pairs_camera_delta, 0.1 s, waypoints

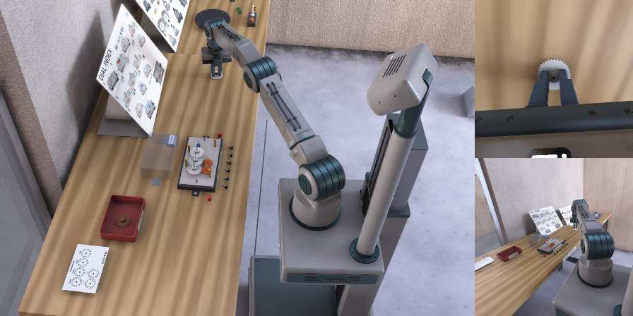R -82 -333 2244, -3 58 81, 99 -10 10, 14. Base. Camera 1489, 2 -66 -75

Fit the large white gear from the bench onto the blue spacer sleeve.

position x=-5 y=+14 z=-47 rotation rx=+0.1 ry=-0.3 rz=-0.4 grip=-14 | base forward=+0 left=+0 turn_left=+0.0
